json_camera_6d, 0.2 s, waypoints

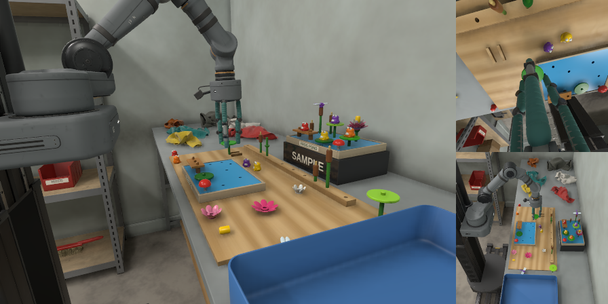R 2 -38 861, 5 96 27, 76 14 -64, 52. Base. Camera 279, -5 -96 -26
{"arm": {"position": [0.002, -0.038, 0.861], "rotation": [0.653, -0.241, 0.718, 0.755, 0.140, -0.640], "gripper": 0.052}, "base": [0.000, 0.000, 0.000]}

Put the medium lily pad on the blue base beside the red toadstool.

{"arm": {"position": [-0.002, -0.025, 0.804], "rotation": [0.654, -0.229, 0.721, 0.755, 0.137, -0.642], "gripper": 0.046}, "base": [0.000, 0.000, 0.000]}
